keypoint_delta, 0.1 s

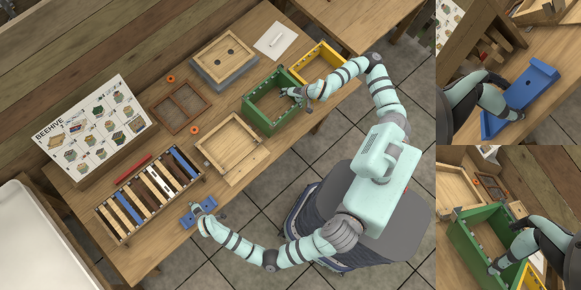R 303 1528 747, 0 100 0, -84 0 55, 81, tips 13 -10 103, 18 89 104, 3 90 105. L -100 1724 297, 0 100 0, 61 0 -79, 60, tips 13 -5 105, 18 -75 106, 4 -79 105. Base. Camera 1740, -1 94 34, 100 1 0

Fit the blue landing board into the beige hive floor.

R500500500 L500500500504500494494500506t500506500i500496500m500500500 B500500500
